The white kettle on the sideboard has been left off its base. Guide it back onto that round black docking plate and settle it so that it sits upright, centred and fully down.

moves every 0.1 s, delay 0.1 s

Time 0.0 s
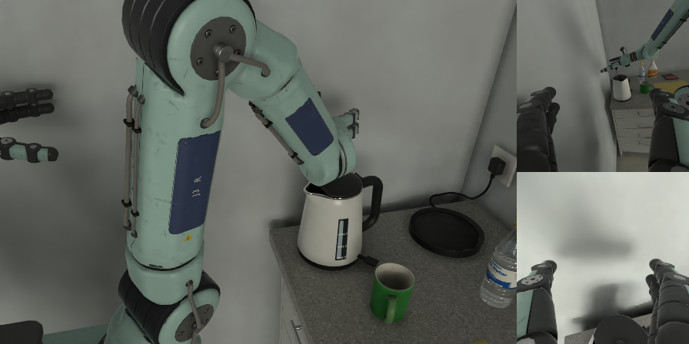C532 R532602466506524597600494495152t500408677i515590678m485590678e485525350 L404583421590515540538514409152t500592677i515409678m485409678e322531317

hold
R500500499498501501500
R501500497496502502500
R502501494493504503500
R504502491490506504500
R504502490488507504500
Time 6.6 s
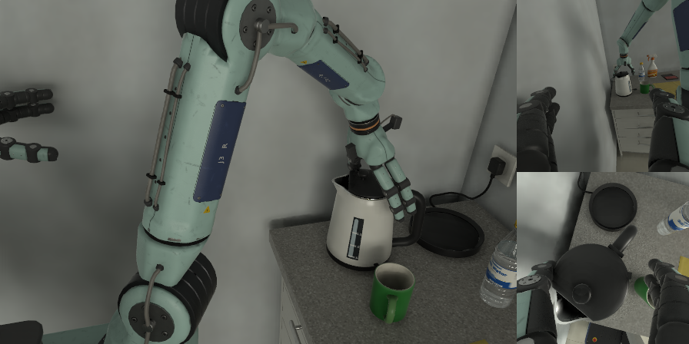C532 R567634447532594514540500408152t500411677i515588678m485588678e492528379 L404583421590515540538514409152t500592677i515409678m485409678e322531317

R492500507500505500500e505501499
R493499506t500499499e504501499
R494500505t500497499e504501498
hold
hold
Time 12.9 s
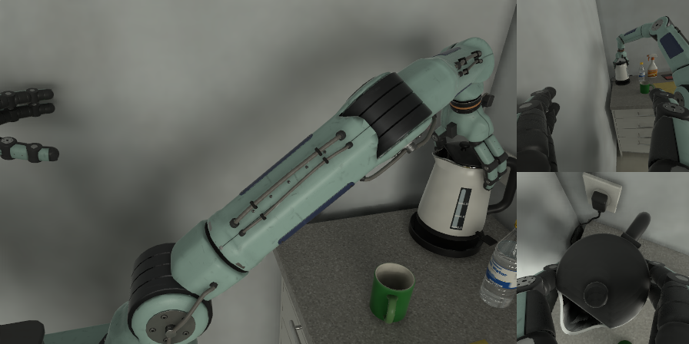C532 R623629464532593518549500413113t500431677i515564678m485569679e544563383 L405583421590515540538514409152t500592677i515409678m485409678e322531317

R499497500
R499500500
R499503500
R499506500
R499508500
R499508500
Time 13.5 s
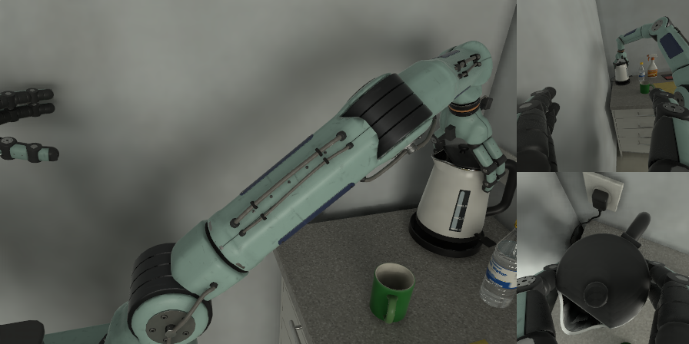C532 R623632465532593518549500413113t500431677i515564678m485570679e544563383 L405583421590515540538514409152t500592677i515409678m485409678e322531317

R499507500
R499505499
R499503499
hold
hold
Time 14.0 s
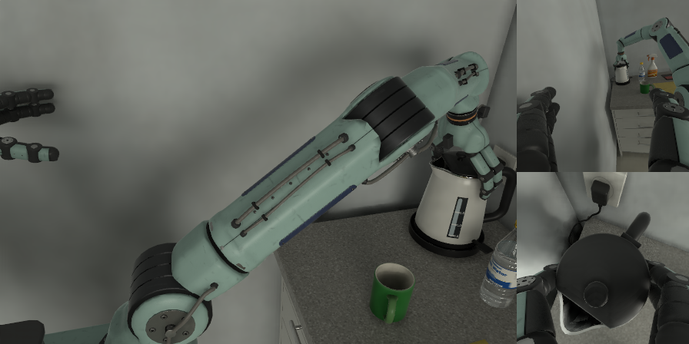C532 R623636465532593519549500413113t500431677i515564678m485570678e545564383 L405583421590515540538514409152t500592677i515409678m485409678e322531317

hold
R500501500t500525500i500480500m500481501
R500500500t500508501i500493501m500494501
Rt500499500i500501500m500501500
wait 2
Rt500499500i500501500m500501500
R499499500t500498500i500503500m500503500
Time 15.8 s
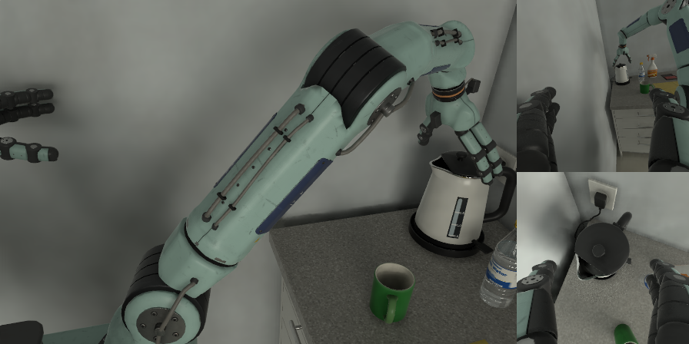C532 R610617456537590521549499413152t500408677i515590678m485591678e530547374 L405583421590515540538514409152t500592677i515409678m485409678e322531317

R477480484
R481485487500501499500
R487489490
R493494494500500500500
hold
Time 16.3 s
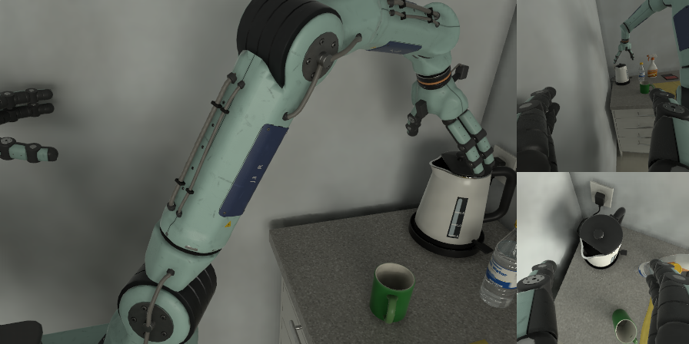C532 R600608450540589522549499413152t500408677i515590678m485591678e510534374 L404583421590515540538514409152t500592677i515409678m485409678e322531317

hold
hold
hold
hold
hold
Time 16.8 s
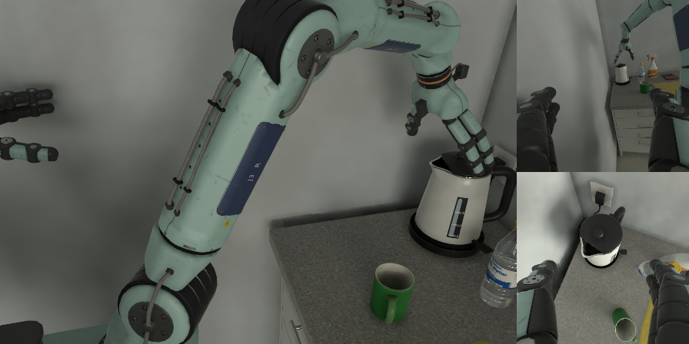C532 R600608449539589522550499413152t500408677i515590678m485591678e509533374 L404583421590515540538514409152t500592677i515409678m485409678e322532317

hold
hold
hold
hold
hold
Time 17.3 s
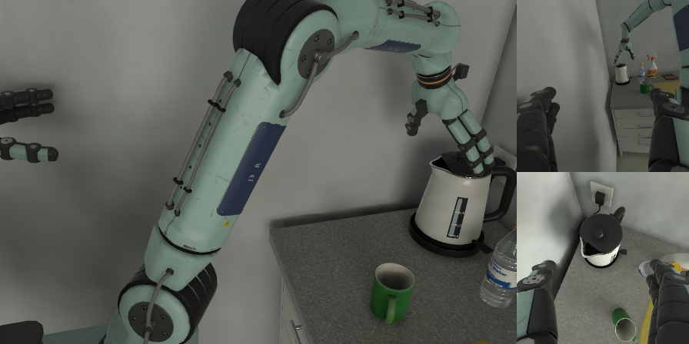C532 R600608449539589522550499413152t500408677i515590678m485591678e509533374 L404583421590515540538514409152t500592677i515409678m485409678e322532317

done
